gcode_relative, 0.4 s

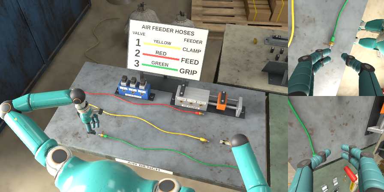R 445 -487 98, 45 -16 -88, 89 6 45, 26, tips 0 -22 145, 12 21 146, -12 21 146. L 350 220 91, -5 -19 -98, -96 -27 10, 26, tips 0 22 145, 12 -21 146, -12 -21 146. Base. Camera -278 -295 1246, 60 23 -77, 31 -95 -4

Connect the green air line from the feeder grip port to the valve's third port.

T1 G91 G1 X-46.2 Y-46.9 Z-28.7 A8.5 B20.9 C2.4 S26.0
T2 G91 G1 X17.5 Y-37.7 Z-26.9 A8.4 B-2.0 C-11.5 S26.6
